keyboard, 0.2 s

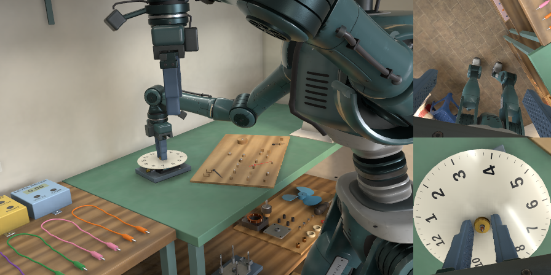R -180 509 1348, 1 100 -1, 48 -1 -88, 24. L -63 161 694, 0 100 0, -3 0 100, 110. Base. Camera 571, -2 32 95, 100 5 0

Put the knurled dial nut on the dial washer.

R> r3 q17 z8
